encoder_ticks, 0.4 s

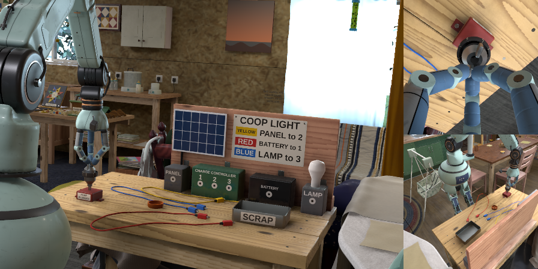R joints -22 38 96 -5 39 -77, 477 201 112, 0 -1 -100, -22 98 -1, 2, tips 0 -10 146, 7 5 143, -5 6 145. Torso joints 291. Base. Camera -693 -761 431, 88 45 -15, 47 -88 6
1794,2485,3143,1994,2494,1177,2,0,-10,146,7,5,143,-5,6,145,291,0,0,2048

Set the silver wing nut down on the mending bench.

1822,2439,3183,2000,2499,1145,0,0,5,137,-3,-1,136,9,-10,133,291,0,0,2048
